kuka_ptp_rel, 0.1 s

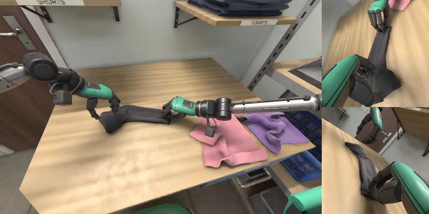R joints 121 66 -143 117 52 13 24, 485 -128 816, 28 42 -86, 46 73 50, 0, tips 15 45 122, 21 56 126, 4 54 125, -13 49 122, -27 51 109. L joints 86 53 -75 110 88 -66 -12, 492 107 877, -4 11 -99, -41 91 11, 45, tips 14 -17 124, 21 -77 125, 4 -77 125, -12 -78 121, -28 -80 110. Torso joints 187. Base. Head -12 36. Camera 169 -18 1232, 66 -17 -73, -20 -98 4

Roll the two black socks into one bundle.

R: GRIP(0.9)
L: PTP_REL {A1 -2.27, A2 2.70, A3 1.20, A4 1.39, A5 1.63, A6 4.33, A7 -2.31}
L: GRIP(48.0)
L: SET_thumb({thumb_x 1.0, thumb_y 0.6, thumb_z 0.0})
